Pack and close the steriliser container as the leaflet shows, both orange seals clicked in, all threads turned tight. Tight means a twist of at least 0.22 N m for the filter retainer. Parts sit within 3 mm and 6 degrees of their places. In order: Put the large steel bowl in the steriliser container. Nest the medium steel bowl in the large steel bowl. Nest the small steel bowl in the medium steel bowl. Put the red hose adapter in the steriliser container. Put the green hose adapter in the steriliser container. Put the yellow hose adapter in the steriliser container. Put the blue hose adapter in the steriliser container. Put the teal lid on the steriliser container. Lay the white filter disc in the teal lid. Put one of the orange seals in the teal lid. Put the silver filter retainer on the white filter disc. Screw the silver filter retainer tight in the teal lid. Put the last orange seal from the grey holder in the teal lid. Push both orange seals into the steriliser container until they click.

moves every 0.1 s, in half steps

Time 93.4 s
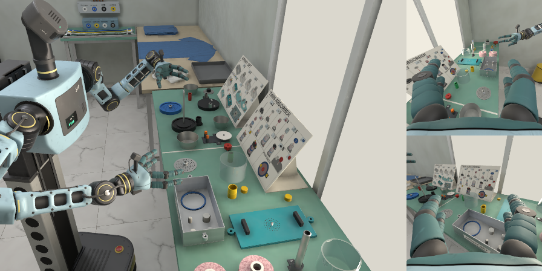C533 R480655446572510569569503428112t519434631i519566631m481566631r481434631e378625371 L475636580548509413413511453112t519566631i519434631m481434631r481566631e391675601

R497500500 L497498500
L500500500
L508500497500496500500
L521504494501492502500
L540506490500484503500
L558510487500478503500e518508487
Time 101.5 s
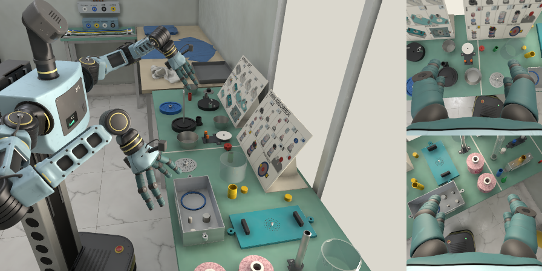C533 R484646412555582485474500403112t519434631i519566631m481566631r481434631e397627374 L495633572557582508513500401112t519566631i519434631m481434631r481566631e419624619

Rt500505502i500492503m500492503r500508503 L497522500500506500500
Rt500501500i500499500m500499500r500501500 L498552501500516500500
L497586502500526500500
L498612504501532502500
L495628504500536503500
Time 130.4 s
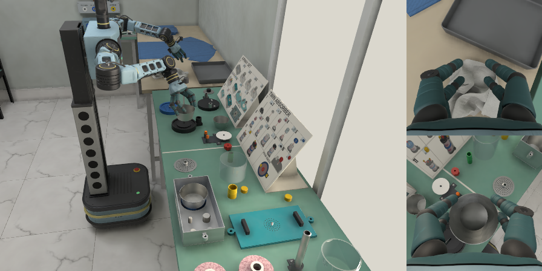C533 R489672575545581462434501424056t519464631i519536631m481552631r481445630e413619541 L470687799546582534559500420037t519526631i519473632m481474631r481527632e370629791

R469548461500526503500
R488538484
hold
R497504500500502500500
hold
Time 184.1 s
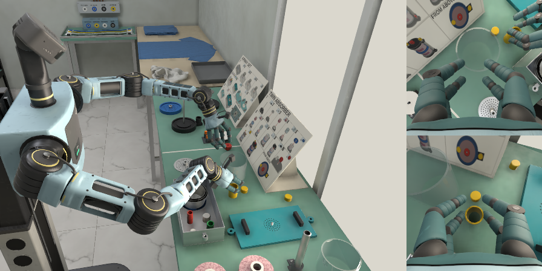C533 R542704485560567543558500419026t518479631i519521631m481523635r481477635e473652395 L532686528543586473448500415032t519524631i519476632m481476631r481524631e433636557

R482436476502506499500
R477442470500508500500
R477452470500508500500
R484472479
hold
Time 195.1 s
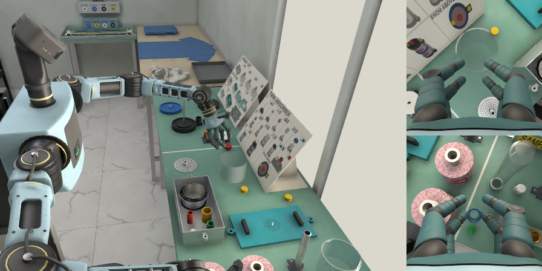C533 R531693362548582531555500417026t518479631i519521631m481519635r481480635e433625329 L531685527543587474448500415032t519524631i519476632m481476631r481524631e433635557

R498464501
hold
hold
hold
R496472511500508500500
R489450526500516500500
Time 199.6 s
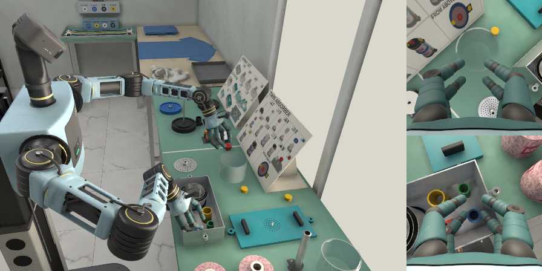C533 R506703432557582492486500401025t518479631i519520631m481519635r481480635e471636364 L531685527543586473448500415032t519524631i519476632m481476631r481524631e432635557

hold
Ri500503501
R499500498i500504502
Ri500505502m500503500r500497500
Ri500507502m500510500r500493500
Rm500513500r500491500
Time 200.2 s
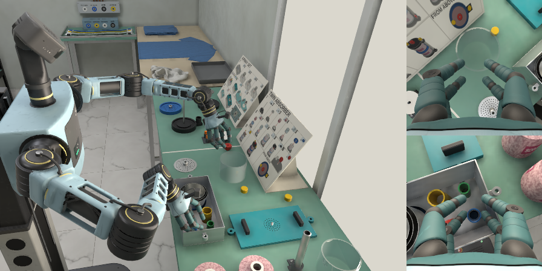C533 R506704433557582492486500401025t518479631i519520631m481522635r481478635e471636364 L531685528543586473448500415032t519524631i519476632m481476631r481524631e432635557

Ri500508501m500509500r500494500
Ri500508501m500504500r500501500
Ri500506500m500499500r500504500
Ri500503499m500494500
R498500497i500501499m500492500
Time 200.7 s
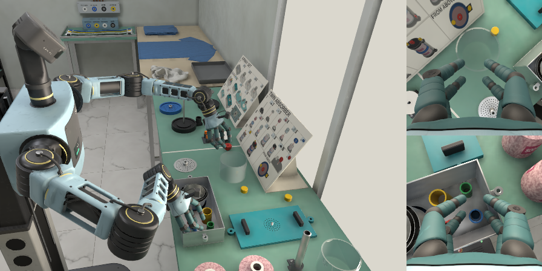C533 R506704432557582492486500401028t518479631i519523631m481526635r481476635e471636364 L531686527543586473448500415032t519524631i519476632m481476631r481524631e432635557

Ri500499499m500496500
Ri500498500m500499500r500501500
Ri500497501m500501500
Ri500498501
hold
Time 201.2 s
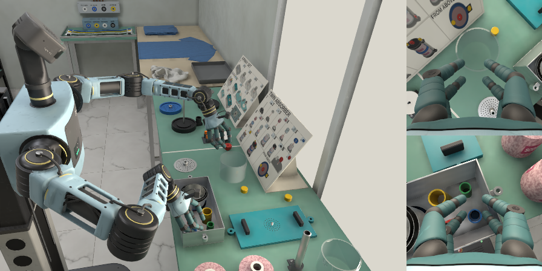C533 R506704432557582492486500401025t518479631i519520631m481523635r481477635e471636364 L531685527543586473448500415032t519524631i519476632m481476631r481524631e433635557

Ri500501500m500501498r500499498
R497494500i500501500m500502497r500498497
R497472500m500502497r500498497e503482498
R499444498
R499418498r500499498
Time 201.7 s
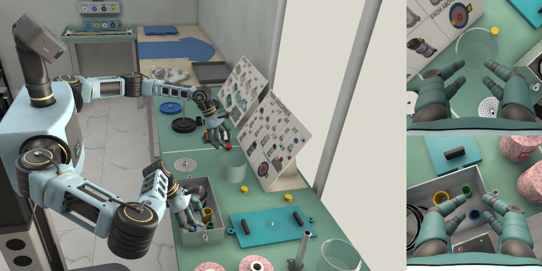C533 R506700432557582492486500401026t518479631i519521631m481525632r481476632e472633363 L531686527543586473448500415032t519524631i519476632m481476631r481524631e433635557

R500404500m500501499r500499499
R498408501
R497424500
R497452500
hold
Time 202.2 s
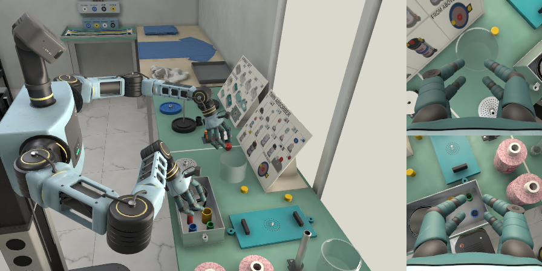C533 R506681432557582492486500401026t518479631i519521631m481526631r481475631e471626361 L531685527543586473448500415032t519524631i519476632m481476631r481524631e433635557

hold
hold
hold
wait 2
R500500523501506502500t500497500i500503500m500499500r500501500 L497482500
R499502548501510502500 L497462500
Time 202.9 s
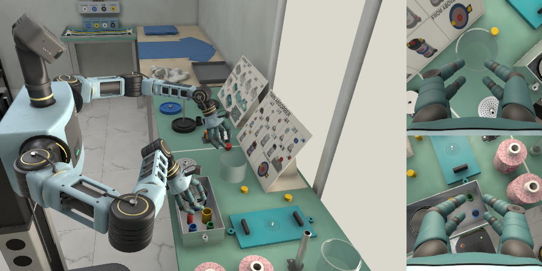C533 R506681433557582491485500401027t518478631i519522631m481526631r481475631e472626362 L531685527543586474448500415032t519524631i519476632m481476631r481524631e432635557

R497504580501518504500 L497442500
R495506601501522504500m500499500 L498434501
R495506614502526503500 L498436501
R496508618502526503500 L497448500
R494508619504526505500 L496468498
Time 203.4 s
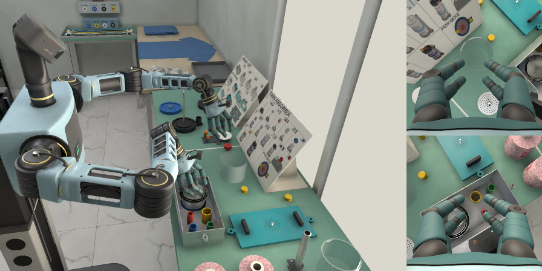C533 R506683457551584481467499406032t518476631i519524631m481524631r481476631e479629388 L531671528543586473448500415032t519524631i519476632m481476631r481524631e433630558

R494508616504526505500
R495508614504524505500
R495508611502524503500
R496506592504520502500 L499498498
R497504570503516500500
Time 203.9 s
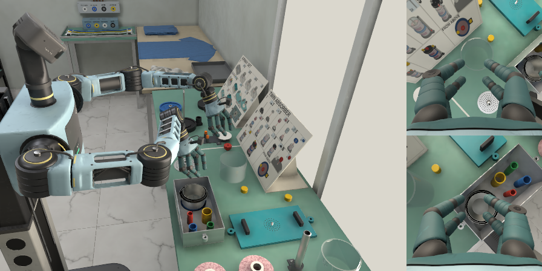C533 R505685481543586474449499414032t518476631i519524631m481524631r481476631e475632417 L531671528543586473448499415032t519524631i519476632m481476631r481524631e433630558

R499500538
hold
hold
hold
hold
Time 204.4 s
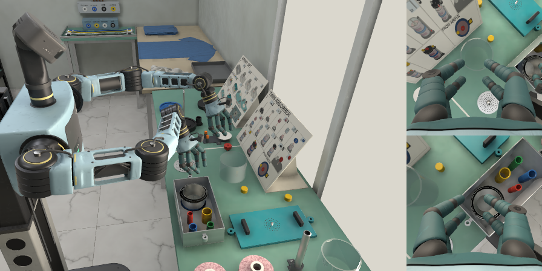C533 R505685484543586473448499415032t518476631i519524631m481524631r481476631e473632423 L532671527543586473448500415032t519524631i519476632m481476631r481524631e433630558

hold
hold
B501502497
B504506490
R499500498 B510512478
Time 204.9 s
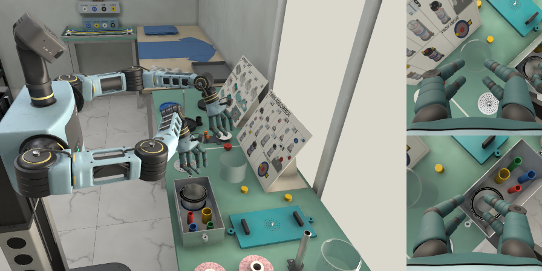C533 R506685483542586473446500416032t518476631i519524631m481524631r481476631e473632423 L533670526542586473446500416032t519524631i519476632m481476631r481524631e435630559

B515518466
B520524455
B524529446
B528534438
B531537432
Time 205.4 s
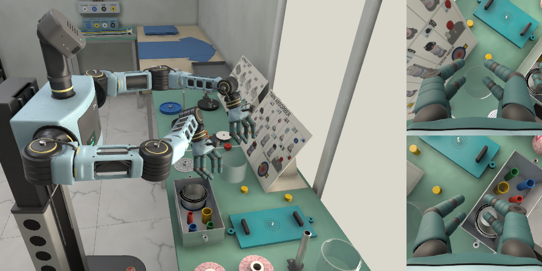C533 R521685476536586465431500428032t518476631i519524631m481524631r481476631e476632423 L555671513536586465431500428032t519524631i519476632m481476631r481524631e462630563

B534540426
B536541422
B537542420
B537542421
B536541423
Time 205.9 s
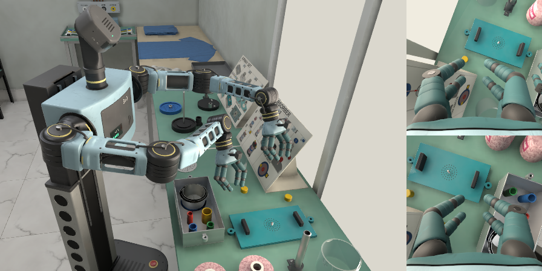C533 R539685459525586456413500451032t518476631i519524631m481524631r481476631e480632421 L583671484524587456413499451032t519524631i519476632m481476631r481524631e507630559

B534539426
B531536431
B528533438
B524528447
B520523457
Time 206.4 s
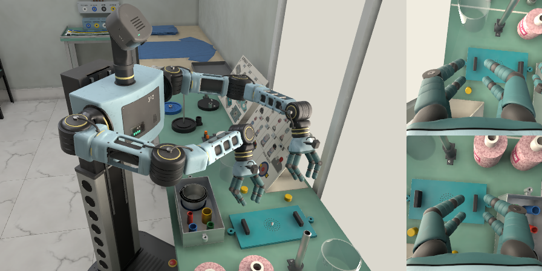C533 R549686444514586452404499471032t518476631i519524631m481524631r481476631e484632419 L597671459514587452404499470032t519524631i519476632m481476631r481524631e543630546

B515518467
B509512478
B504506490
hold
hold
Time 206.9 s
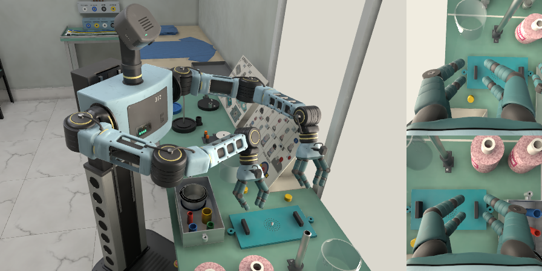C533 R551685438511586451403500477032t518476631i519524631m481524631r481476631e485632418 L600670450511586451403500477032t519524631i519476632m481476631r481524631e553629541

hold
hold
R499516498 L499522498
R496534495 L498544497
R495556494502502499500 L495574494
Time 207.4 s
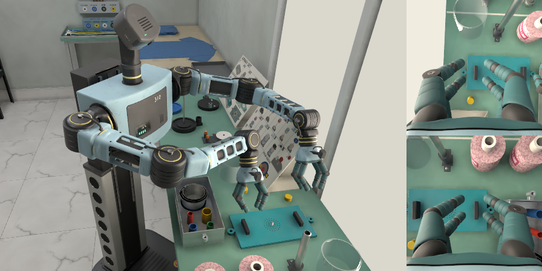C533 R551689438511586451403500477032t518476631i519524631m481524631r481476631e485633418 L600675450511586451403499477032t519524631i519476632m481476631r481524631e553631541

R494568492 L494594492502502499500
R495562494 L494606492
R495550494 L495604494
R498528497 L496588495
L496566495
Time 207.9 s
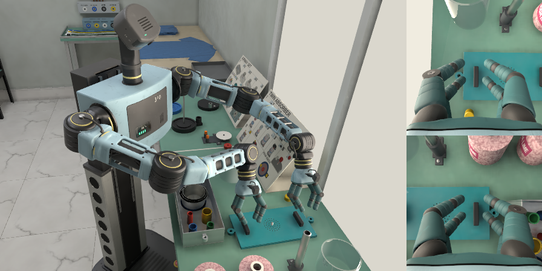C533 R551700437511587451402500478032t518476631i519524631m481524631r481476631e484638419 L600697448511587452402500478032t519524631i519476632m481476631r481524631e551639538

L496538498
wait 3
L497498500
hold
hold
R492522499 L492522499
